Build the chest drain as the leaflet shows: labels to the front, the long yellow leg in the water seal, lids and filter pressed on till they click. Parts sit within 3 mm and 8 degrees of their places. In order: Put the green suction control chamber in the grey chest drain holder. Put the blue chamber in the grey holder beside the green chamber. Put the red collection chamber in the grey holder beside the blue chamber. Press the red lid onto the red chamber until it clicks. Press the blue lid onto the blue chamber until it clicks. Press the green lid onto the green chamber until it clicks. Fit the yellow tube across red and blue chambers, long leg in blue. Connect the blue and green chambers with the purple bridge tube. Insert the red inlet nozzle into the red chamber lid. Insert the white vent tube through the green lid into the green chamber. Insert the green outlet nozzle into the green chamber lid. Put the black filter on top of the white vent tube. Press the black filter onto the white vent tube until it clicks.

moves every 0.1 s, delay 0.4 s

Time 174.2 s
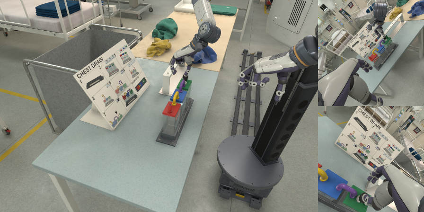C540 R526627470500600498407501536039t513521623i524575625m506575625r490540566l478539560e548547539 L576589378499600500576500436081t515502625i524405625m506405626r490460566l479462559e671538346

R504494499t503497502
R511493497
R516493494t499500500
R516496494t498502499e500497492
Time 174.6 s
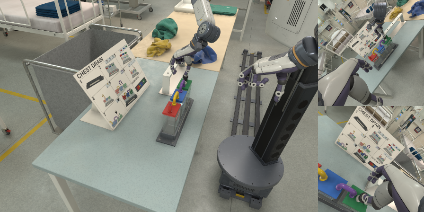C540 R526627471501600498407502536039t514520624i524575625m506575625r490540566l478539560e548547540 L575589378500600500576500436081t515502625i524405625m506405626r490460566l479462559e671538346

R512499496e500497494
Rt499501499e500498497
R501501500
hold
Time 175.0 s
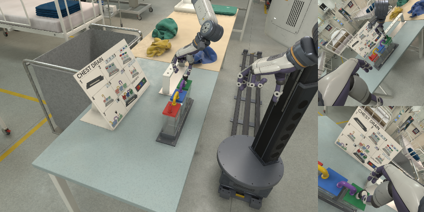C540 R529625470500600500407500536042t517517626i524575625m506575625r490540566l478539560e548546538 L574589378500600500576500436081t515502625i524405625m506405626r490460566l479462559e671538346

hold
R500506499t500506500i500495500m500495500
R500512498
R501516498i500495500m500495500
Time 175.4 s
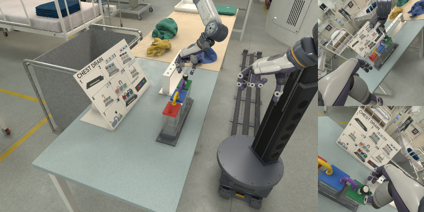C540 R532624469500600500407500536040t515519625i524575625m506575625r490540566l478539560e548545537 L574589378500600500576500436081t515502625i524405625m506405626r490460566l479462559e671537346

R500515499t500505500i500495500m500495500
R500510500t500505500i500495500m500495500
Rt500505500i500495500m500495500
Rt500505500i500495500m500495500
